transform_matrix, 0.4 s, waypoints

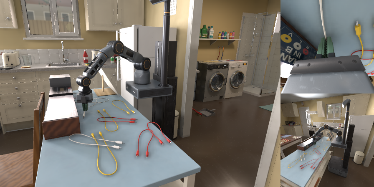R 567 216 35, 1 0 -100, -96 29 -1, 4. Base. Camera 658 1391 472, -37 -89 -28, -92 38 1
matrix: -0.289 -0.957 0.007 0.567 -0.957 0.289 0.001 0.216 -0.003 -0.006 -1.000 0.035; gripper: 0.004
base: 0.000 0.000 0.000

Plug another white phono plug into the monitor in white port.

matrix: 0.009 -1.000 0.001 0.536 -1.000 -0.009 0.002 0.190 -0.002 -0.002 -1.000 0.025; gripper: 0.006
